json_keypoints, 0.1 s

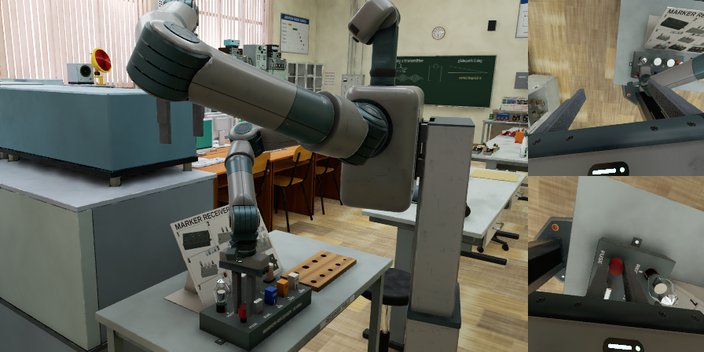R 361 161 90, 0 0 -100, 99 -10 0, 27. L 454 301 579, 0 0 -100, 0 -100 0, 128. Base. Camera -97 1180 709, 36 -91 -21, -93 -37 2
{"right": {"points": [360.9, 161.6, 209.9, 337.5, 163.7, 89.9, 384.2, 158.9, 89.9]}, "left": {"points": [454.7, 300.9, 699.4, 454.4, 226.9, 579.4, 454.4, 374.9, 579.4]}, "base": [0.0, 0.0, 0.000]}

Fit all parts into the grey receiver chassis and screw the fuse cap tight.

{"right": {"points": [360.7, 161.4, 210.0, 341.1, 169.9, 90.0, 379.7, 152.0, 90.0]}, "left": {"points": [454.3, 300.7, 699.5, 454.2, 226.8, 579.5, 454.2, 374.8, 579.6]}, "base": [0.2, 0.1, 0.000]}
